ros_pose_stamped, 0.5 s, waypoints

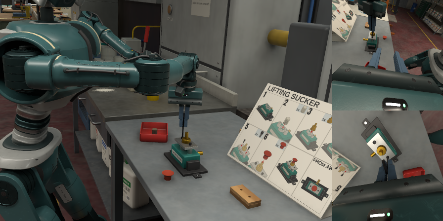R 455 62 139, 0 1 -100, -100 2 0, 4. L 308 244 200, 25 -90 -35, -96 -27 0, 36. Base. Camera 417 -1061 547, -2 95 -31, 100 4 5
right_pose: {position: {x: 0.4548, y: 0.0617, z: 0.1393}, orientation: {x: -0.699, y: 0.715, z: 0.005, w: 0.005}}
right_gripper: {position: 0.0044}
left_pose: {position: {x: 0.3085, y: 0.2436, z: 0.2003}, orientation: {x: 0.653, y: -0.498, z: 0.455, w: 0.345}}
left_gripper: {position: 0.0359}
base: {forward: 0.0000, left: 0.0000, turn_left: 0.000}

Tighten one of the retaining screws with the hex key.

right_pose: {position: {x: 0.4563, y: 0.0616, z: 0.1466}, orientation: {x: -0.873, y: 0.487, z: 0.003, w: 0.002}}
right_gripper: {position: 0.0000}
left_pose: {position: {x: 0.3089, y: 0.2438, z: 0.2000}, orientation: {x: 0.653, y: -0.498, z: 0.455, w: 0.345}}
